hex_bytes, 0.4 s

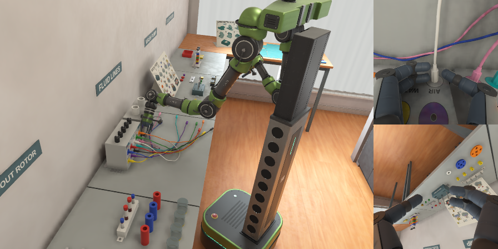R 423 807 1949, -40 88 26, -76 -16 -63, 47, tips 0 -33 130, 12 32 131, -12 31 130. L -172 1002 1457, -8 100 2, -21 0 -98, 19, tips 0 19 130, 12 -17 130, -12 -17 130. Base. Camera 1895, 4 53 85, 100 -7 0

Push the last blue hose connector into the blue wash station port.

8008008008008008009FB80080080080080080080080080088679370F80E7EA81BDBC800800800800800800800800800800800800
